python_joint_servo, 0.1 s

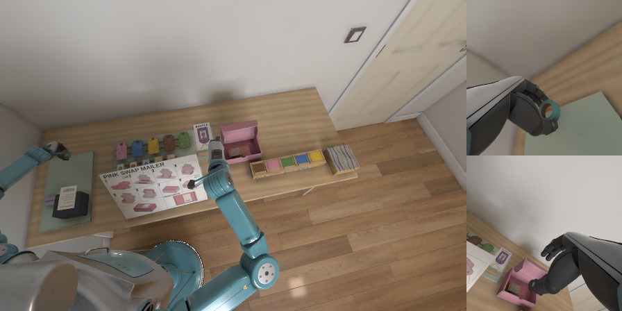R joints 74 46 -48 107 56 -72 30, 570 -195 415, 29 11 -95, 89 33 31, 55, tips 15 12 124, 21 82 125, 4 82 126. L joints 44 69 -65 65 46 -41 67, 457 642 73, 0 0 -100, -65 -76 0, 41, tips 15 -20 124, 22 -76 126, 4 -76 125. Torso joints 407. Base. Camera 266 -344 1151, 40 11 -91, 31 -95 2
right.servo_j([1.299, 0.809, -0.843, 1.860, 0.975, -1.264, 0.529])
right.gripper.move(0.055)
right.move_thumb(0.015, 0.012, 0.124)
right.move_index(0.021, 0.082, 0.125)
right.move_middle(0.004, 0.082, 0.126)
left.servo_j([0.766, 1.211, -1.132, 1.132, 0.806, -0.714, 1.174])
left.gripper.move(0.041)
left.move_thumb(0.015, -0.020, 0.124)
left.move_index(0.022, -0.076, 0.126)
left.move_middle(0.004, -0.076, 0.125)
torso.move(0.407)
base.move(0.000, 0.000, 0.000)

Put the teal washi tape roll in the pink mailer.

right.servo_j([1.298, 0.809, -0.842, 1.860, 0.975, -1.263, 0.528])
right.gripper.move(0.056)
right.move_thumb(0.015, 0.011, 0.125)
right.move_middle(0.004, 0.083, 0.126)
left.servo_j([0.790, 1.281, -1.109, 1.302, 0.792, -0.820, 1.208])
left.gripper.move(0.026)
left.move_thumb(0.017, -0.034, 0.122)
left.move_index(0.021, -0.062, 0.124)
left.move_middle(0.004, -0.077, 0.124)
